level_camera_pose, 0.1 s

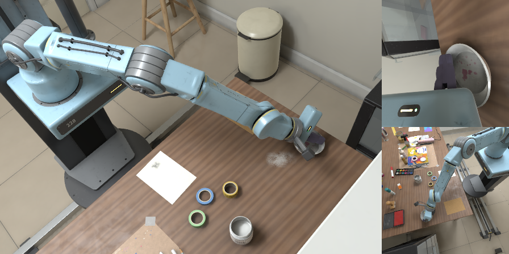R 248 893 544, 82 57 -2, -51 71 -49, 0. Base. Camera 921, -11 82 57, 99 13 0
R562723386582557498449571451000 B500500500

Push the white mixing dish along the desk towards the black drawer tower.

hold
